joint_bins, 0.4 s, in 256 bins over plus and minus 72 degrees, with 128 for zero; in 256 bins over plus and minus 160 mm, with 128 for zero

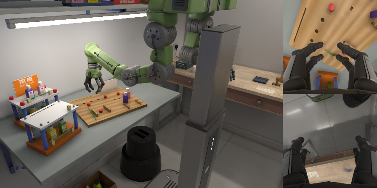R joints 100 -20 76 55 123 144 36, 10 -592 126, 0 0 -100, 97 -24 0, 126, tips 18 -74 147, 18 74 147, -18 74 147, -18 -74 147. L joints 5 -5 64 55 123 145 137, 526 232 131, 2 -1 -100, -94 -33 -2, 35, tips 18 25 147, 18 -26 146, -18 -25 146, -18 25 146. Torso joints 838. Base. Camera -438 958 677, 57 -70 -44, -77 -64 2

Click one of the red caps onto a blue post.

128 128 128 128 128 128 128 255 128 128 128 128 128 128 128 128 128 128 128 128 111 147 100 126 139 112 156 70 128 128 128 128 128 128 128 128 128 128 128 128 128 128 128 128
